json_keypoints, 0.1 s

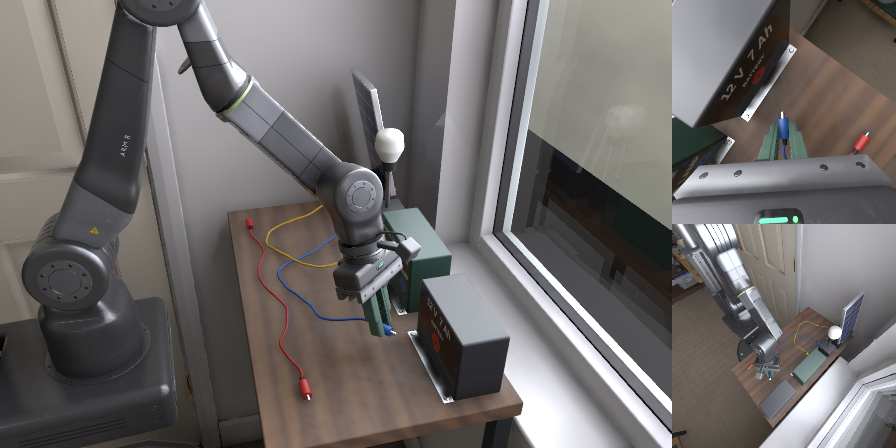R 498 -160 861, 16 -21 -96, -80 -59 0, 13. Camera 233 -812 1464, 24 82 -51, 96 -29 -1
{"arm": {"points": [479.0, -134.5, 977.1, 511.5, -149.9, 861.5, 484.7, -169.7, 861.4]}}

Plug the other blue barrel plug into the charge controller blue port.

{"arm": {"points": [476.2, -105.2, 988.6, 507.6, -116.5, 872.9, 495.0, -132.5, 872.9]}}
